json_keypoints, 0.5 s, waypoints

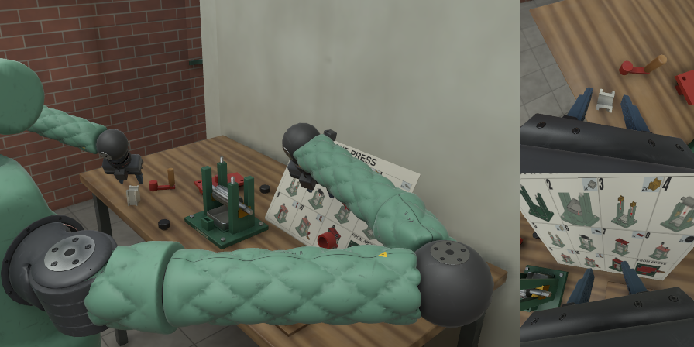R 737 -291 205, 58 5 -82, 9 -100 0, 50. L 648 354 87, 48 33 -81, 56 -83 0, 52. Base. Camera -270 -845 784, 73 54 -42, 60 -80 0
{"right": {"points": [668.2, -297.1, 303.4, 733.9, -255.9, 205.5, 740.4, -325.2, 205.4]}, "left": {"points": [589.3, 314.6, 183.8, 667.7, 324.3, 86.5, 627.3, 384.1, 86.7]}, "base": [0.0, 0.0, 0.000]}

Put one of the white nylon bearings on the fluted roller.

{"right": {"points": [668.0, -297.1, 303.3, 733.9, -256.0, 205.4, 740.4, -325.3, 205.4]}, "left": {"points": [590.4, 312.0, 144.6, 668.6, 322.3, 47.2, 627.7, 381.8, 47.4]}, "base": [-0.1, 0.0, 0.000]}
